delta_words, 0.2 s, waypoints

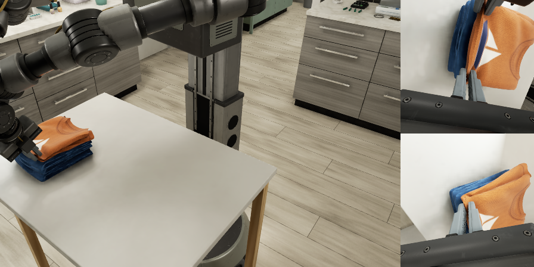R -557 614 833, 29 92 27, 55 -39 74, 7. L -463 613 761, 6 90 43, 56 -39 74, 7. Base. Camera 702, 0 58 82, 100 0 0

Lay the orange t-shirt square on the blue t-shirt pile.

R left 4 up 4 near 5 tipnear 2 tipleft 1 open 28 L left 4 up 4 near 6 tipnear 1 tipleft 1 open 27
